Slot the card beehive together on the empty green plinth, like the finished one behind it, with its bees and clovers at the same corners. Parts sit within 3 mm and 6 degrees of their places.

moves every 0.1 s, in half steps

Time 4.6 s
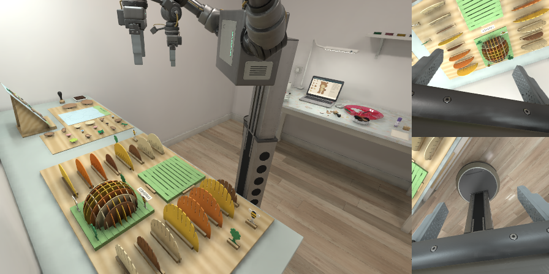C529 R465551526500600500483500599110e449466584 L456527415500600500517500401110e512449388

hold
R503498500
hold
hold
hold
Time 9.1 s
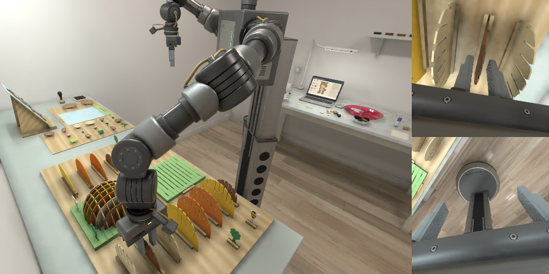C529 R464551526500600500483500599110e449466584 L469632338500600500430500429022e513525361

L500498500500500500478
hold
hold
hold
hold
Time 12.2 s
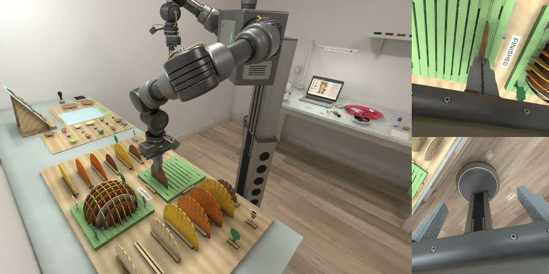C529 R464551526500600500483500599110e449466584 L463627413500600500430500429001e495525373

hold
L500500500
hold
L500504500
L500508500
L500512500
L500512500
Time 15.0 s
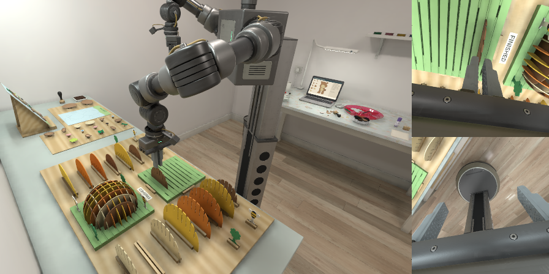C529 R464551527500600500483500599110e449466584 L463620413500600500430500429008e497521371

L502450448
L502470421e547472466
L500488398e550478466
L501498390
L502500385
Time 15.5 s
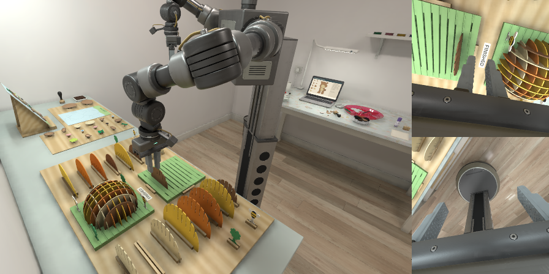C529 R464551527500600500483500599110e449467584 L463613397500600500430500429017e507515364

L502500385
L502500388
L502500388
L501500387
L501500387e512492495
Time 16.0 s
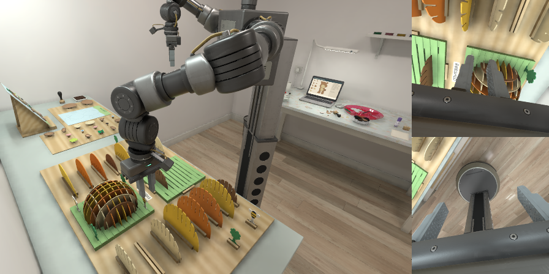C529 R464551527500600500483500599110e449466584 L464613366500600501430500429022e517515359

L501502387
L499500388
L502502397
L501500405
L501500426
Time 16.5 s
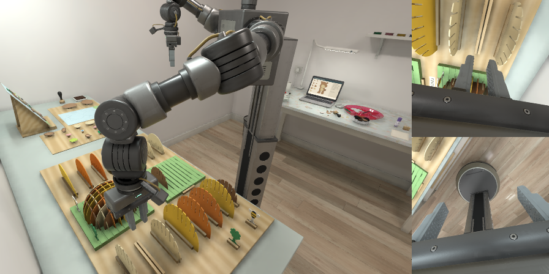C529 R464551527500600500483500599110e449466584 L464614340500600501430501429022e515516360

L500498452
L498498477
L500500492
hold
hold
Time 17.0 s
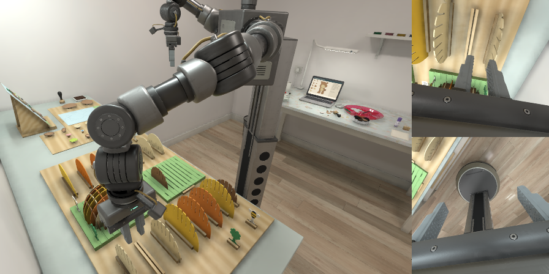C529 R464551527500600500483500599110e449466584 L464614334500600500430500429022e512517361

hold
L495504494
L487510488
L479520479
L476532476
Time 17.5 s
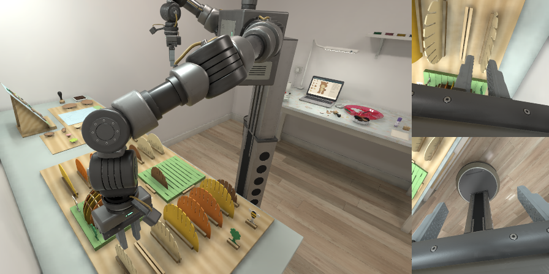C529 R464551527500600500483500599110e449466584 L461616331500600500430500429022e508519364

L480548480
L485558486
L495552494
L499536499
L500516500
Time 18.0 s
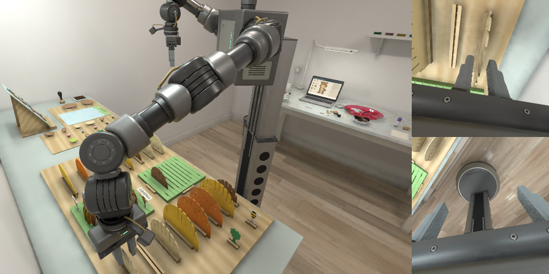C529 R464551526500600500483500599110e449466584 L459627329500600500430500429022e498531372

hold
hold
L500500500500498500478
hold
hold
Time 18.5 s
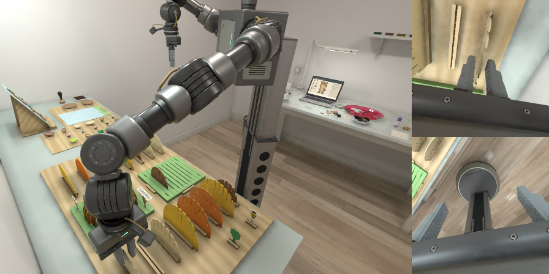C529 R464551527500600500483500599110e449466584 L459627328500600500430500428018e498532373

hold
hold
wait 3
L500486500
L500468503
L501438504
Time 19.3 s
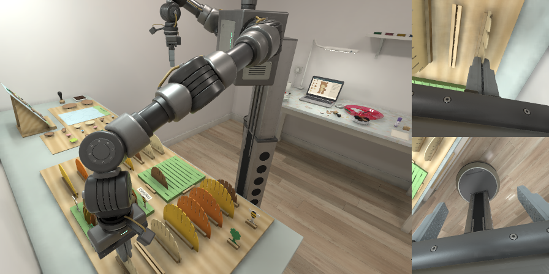C529 R464551526500600500483500599110e449466584 L459625328500600500430500428001e498530371

L502414511
L504396529e554406455
L504396550
L507408574
L507424592
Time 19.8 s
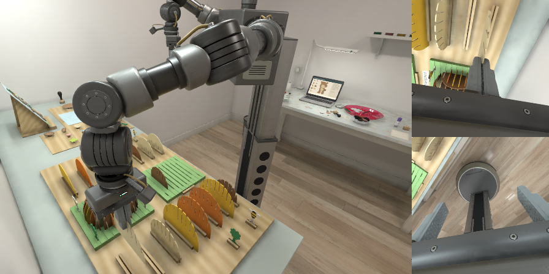C529 R464551526500600500483500599110e449466584 L459603337500600500430500428001e511511361

L509442607
L511456614e532472488
L512470618e517470495
L511478624e501476501
L513486625e490484506
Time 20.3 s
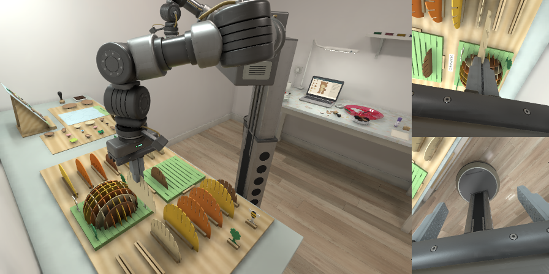C529 R464551526500600500483500599110e449467584 L461593361499600499430499428001e519503358

L510486625501502499500e480480510
L511492624e465480518
L510492625e458480522
L510502625e447488528
L510516622
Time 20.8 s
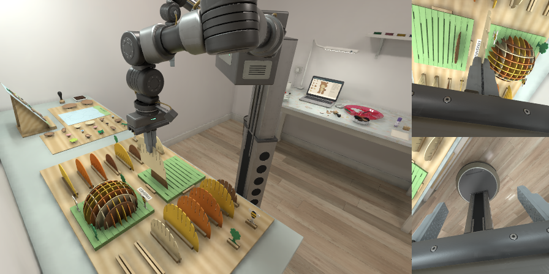C529 R464551526500600500483500599110e449466584 L464590393499600499429499429001e511499362

L510536617
L510558604
L507586580
L504604553
L503610527
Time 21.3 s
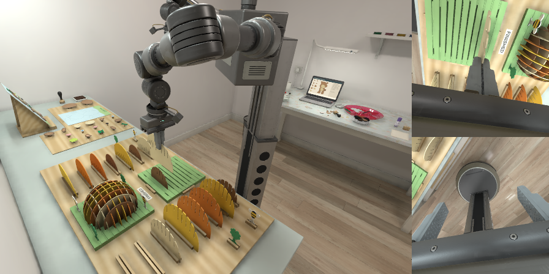C529 R464551527500600500483500599110e449466584 L466606415500600499429500429001e496508371

L502602509
L503580500
L501550499
L500522500
hold
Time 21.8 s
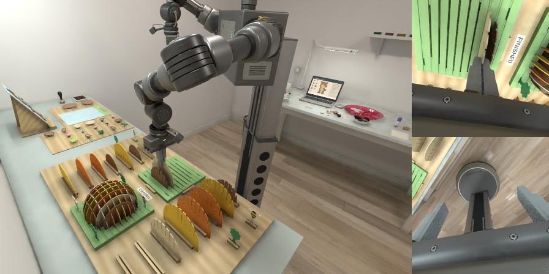C529 R464551526500600500483500599110e449466584 L466622416500600500430500429001e494520373

hold
hold
L499500499
L499502499
L499508501
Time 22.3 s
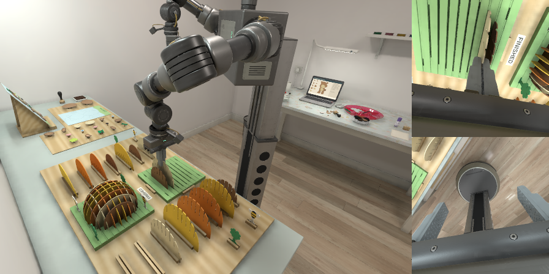C529 R464551526500600500483500599110e449466584 L466623416500600500429500429001e494520373

L499510501
L499512501
L500512500
L500514500
L500516500
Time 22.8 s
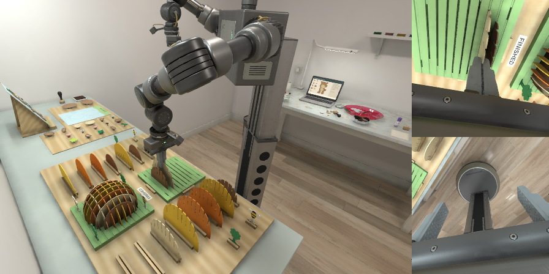C529 R465551527500600500483500599110e449466584 L466625416500600500430500429001e494522374

L500520500
L497500500
hold
hold
hold
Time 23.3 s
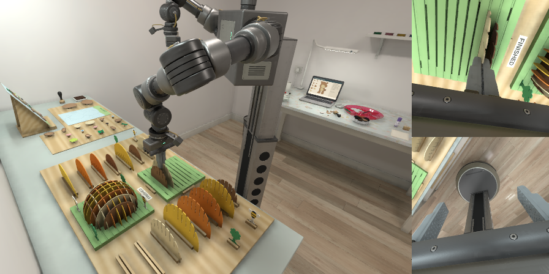C529 R464551527500600500483500599110e449466584 L466625416501600500429500429001e493522374

hold
hold
hold
L500490500
L501480501
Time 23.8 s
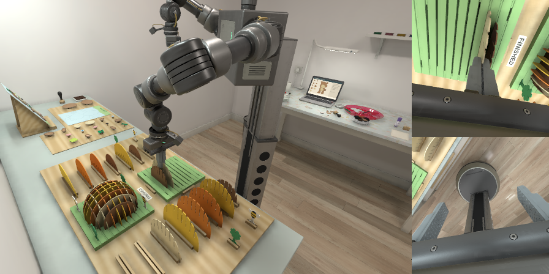C529 R464551526500600500483500599110e449466584 L466625416500600500429500429001e493522374

L501482501
L501490501
hold
hold
hold
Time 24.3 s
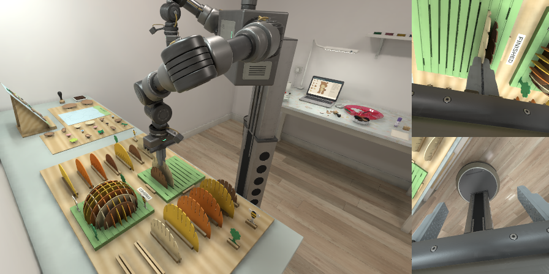C529 R464551527500600500483500599110e449466584 L466622416500600500430500429001e494520373

L500502500
L500506500
L500510500
L500514500
L500514500
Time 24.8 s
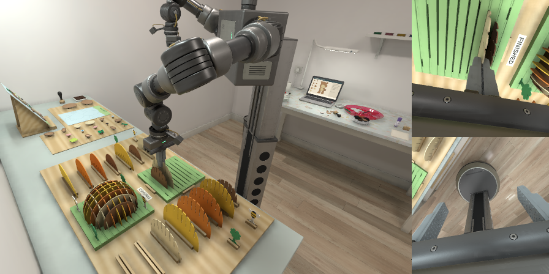C529 R464551527500600500483500599110e449466584 L466624416500600500429500429001e494521374

L500514500
L500512500
L499518501
L499514501
L499510501
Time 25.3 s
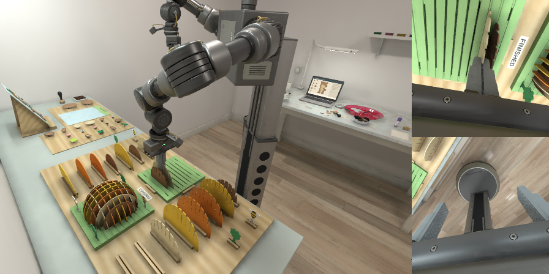C529 R464551527500600500483500599110e449466584 L466627416500600500429500429001e493523374

hold
hold
hold
hold
L499500499
hold
